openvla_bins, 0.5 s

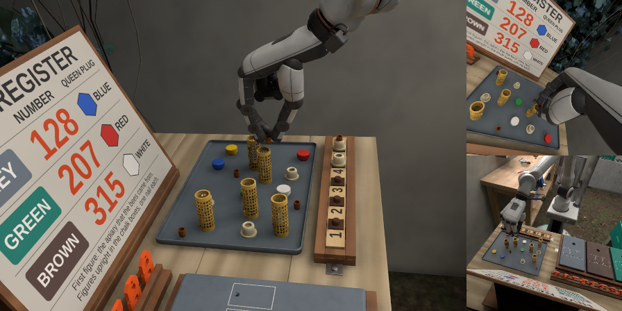R 63 -45 835, 0 85 52, -92 -20 34, 3, tips 21 52 177, 34 77 178, 9 75 177, -14 58 87, -30 57 78. Camera 498, -9 -86 -50

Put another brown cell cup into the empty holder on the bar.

209 122 138 133 183 159 0 128 128 128 128 128 128 128 128 128 128 128 128 128 128 128
